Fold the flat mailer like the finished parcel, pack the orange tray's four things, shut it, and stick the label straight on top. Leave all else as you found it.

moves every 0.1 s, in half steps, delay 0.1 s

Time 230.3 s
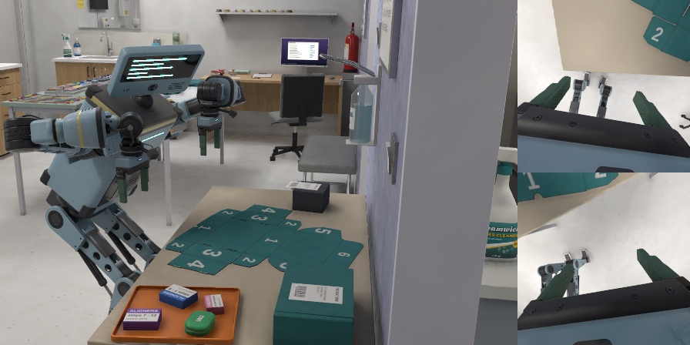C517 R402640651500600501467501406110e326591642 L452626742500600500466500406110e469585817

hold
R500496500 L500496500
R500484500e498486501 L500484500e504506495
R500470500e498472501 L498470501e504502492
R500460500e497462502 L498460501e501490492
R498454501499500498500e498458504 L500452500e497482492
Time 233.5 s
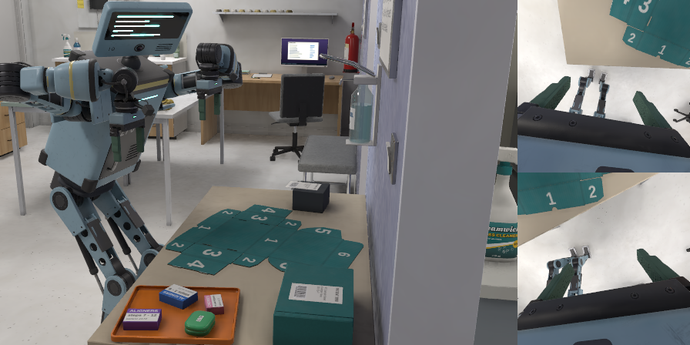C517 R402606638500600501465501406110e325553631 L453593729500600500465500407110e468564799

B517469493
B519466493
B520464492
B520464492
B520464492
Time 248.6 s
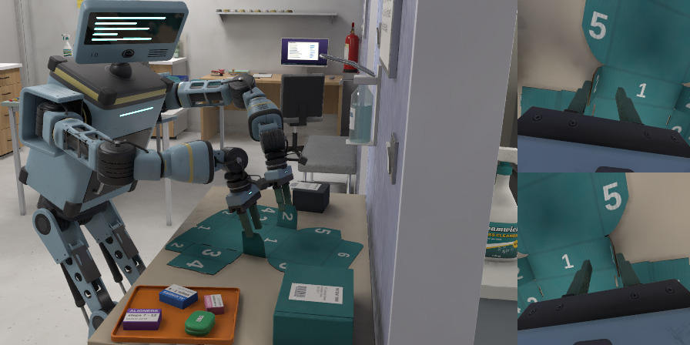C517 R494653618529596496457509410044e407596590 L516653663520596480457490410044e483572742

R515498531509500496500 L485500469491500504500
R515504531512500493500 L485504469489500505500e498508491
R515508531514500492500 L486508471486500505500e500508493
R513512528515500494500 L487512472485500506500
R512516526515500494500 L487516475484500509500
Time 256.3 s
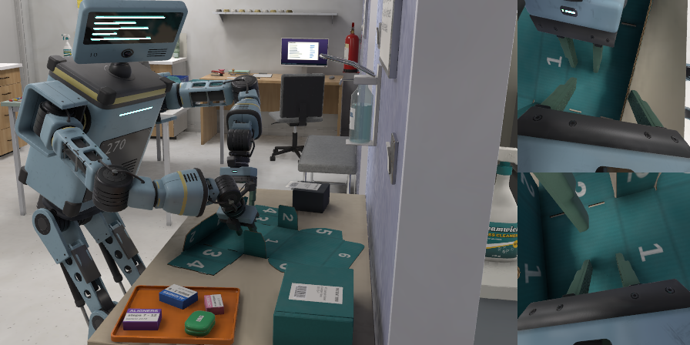C517 R488668649527580553590499456042e402615593 L480653660498593463411515544091e485574752

L531522488496500491500
L527524490497498492500e499508488
L524528492497498492500e499508488
L521530492497500492500e500512493
L518528494e500512493
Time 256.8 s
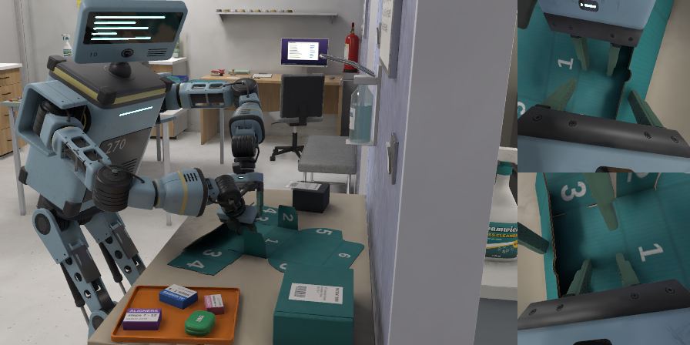C517 R488668649527580553590499456042e402615593 L486657657503592460412521543091e484577750

hold
hold
hold
hold
hold
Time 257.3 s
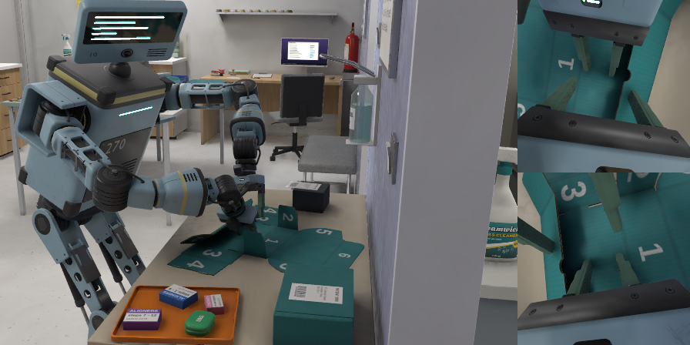C517 R488668649527580553590499456042e402615593 L486658656503592460412521543091e484577749

R503504498500500500500
hold
hold
R503504500
R502502499500500500500
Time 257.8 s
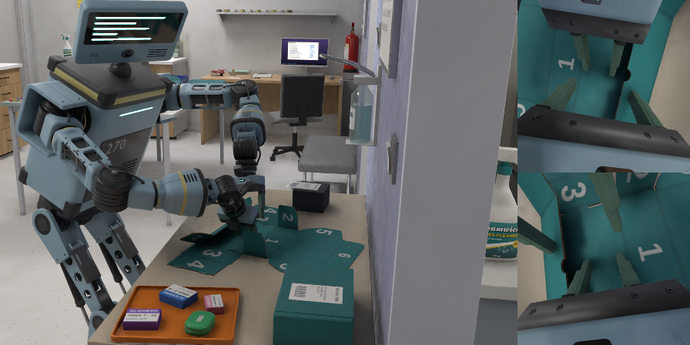C517 R488668649527580553590499456044e402615593 L486658656503592460412522543091e484577749

hold
hold
hold
L507512500
R502502499500500500522 L496496505500498500475
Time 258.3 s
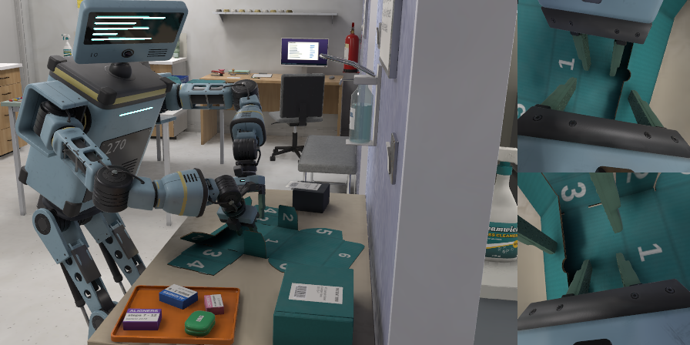C517 R489668649527580553590499456044e402615593 L487659656503592460412522543091e484577749

L476470515504498509500
L457446522508500514500
L443434527507500517500
L453442534510482517500e498460524
L481460541516450518500e494450519
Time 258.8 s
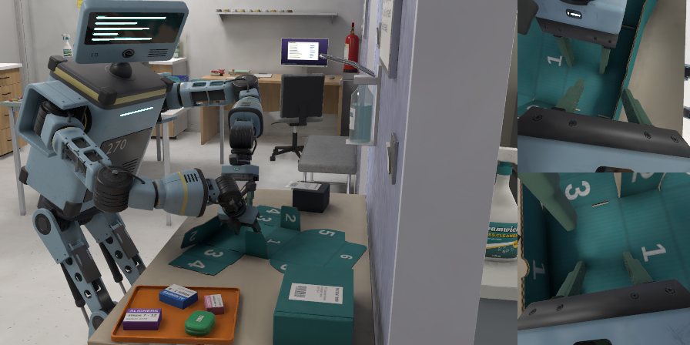C517 R489668648527580553590499456066e402615593 L477647662493594465410509542066e484569754

R497492502495498504500 L503476548519424516500e492452513
R490472507 L511488552519410513500e493458510
R485446506496506505500e501488492 L512496553521404512500e492464506
R482426496496516508500e493458473 L512496553520404510500e491466504
R475430486495532514500 L508498551519406509500e491470504
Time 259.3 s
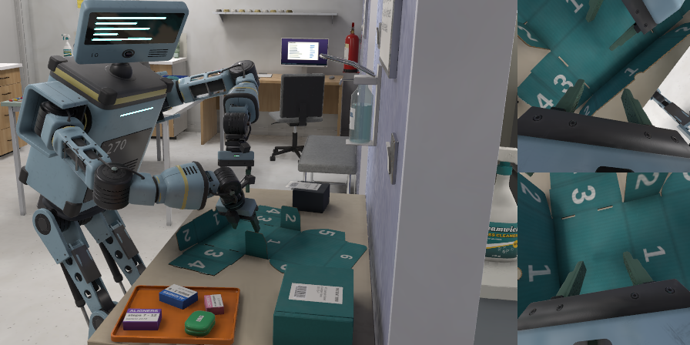C517 R486659649526583550588501453066e401609589 L478642675501598481406495467066e482558757

R463448477494552522500 L504500546513410508500e491474502
R451470474493564528500 L500504540510414507500
R445478469491572529500e478480477 L499502536506416505500
R441482467491576532500e481492484 L496504535502414503500
R437484465490582534500 L493506535500410500500
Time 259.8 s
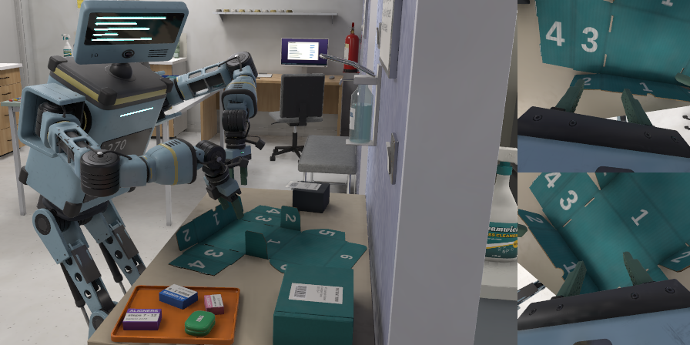C517 R474648642528592528549512414066e396601581 L478642687505600494463496407066e480552760

R432486465490588534500 L492508533498406497500
R436486470491588529500 L488508528495404494500e490476500
R442488475495584524500 L486510525494408492500e488474491
R447492479499584518500e491482492 L486510525493412490500e497492500
R453498483501582514500e489484488 L486512525493412490500e516530518
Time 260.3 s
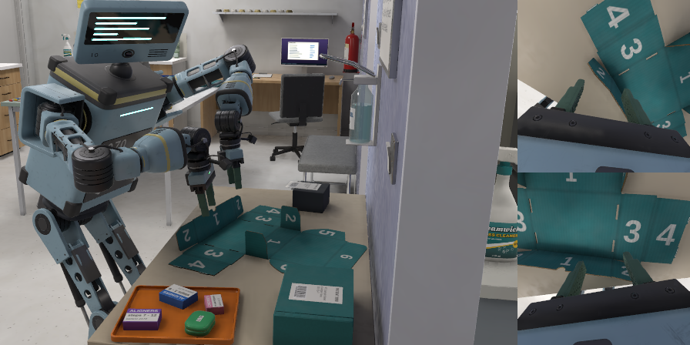C517 R457644634514599504468508406066e393596579 L475645696513599498548492412066e478547761

R456500488502584509500 L490508520494430492500e519550523
R457502489500590503500 L495506511496464495500
R461502491499594498500 L498500501499490498500
R464508492498596494500
R468512494497596490500e488514497
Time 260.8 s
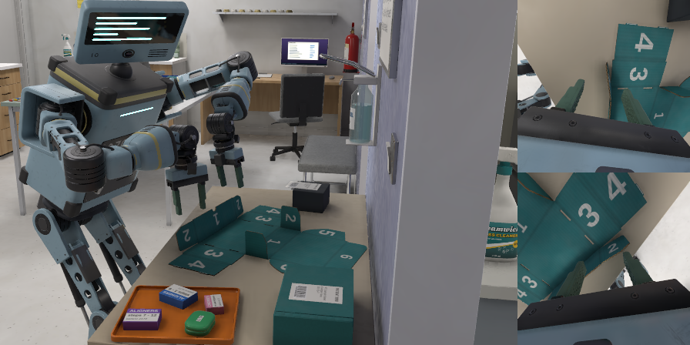C517 R445644630509599494408506462066e388598576 L473646699518598501578486439066e481554764

R470512497498596487500e490514497
R475510496497578490500e494514499
R488506497498540494500
hold
hold
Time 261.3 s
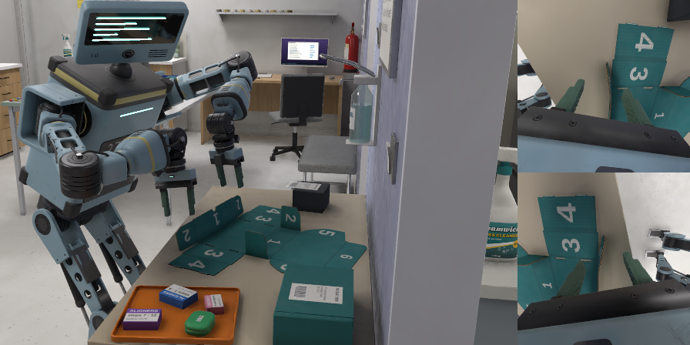C517 R439646629511598485404514524066e387601576 L473646699518598501578487439066e481554764

R507500502501502502500 L515502497500504500500
R512500503501506502500 L528502494500506500500
R510500500 L520500497
hold
R500500500
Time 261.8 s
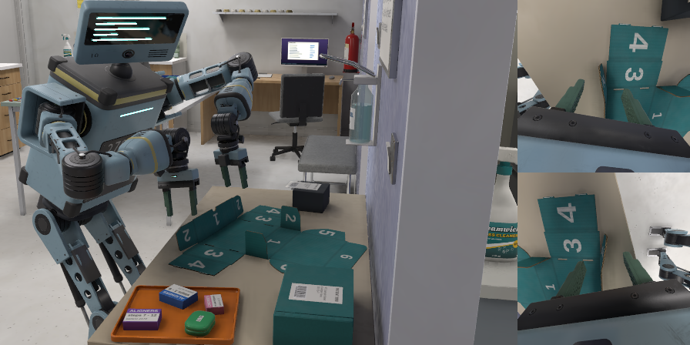C517 R441646629510598485405513527066e388601577 L477646698517598500576487437066e481554764

hold
R500504500 L502504499
R502524496 L504524499e508522501
R504544492 L506546501e516550501
R507554492e493514500 L508554501e516562505
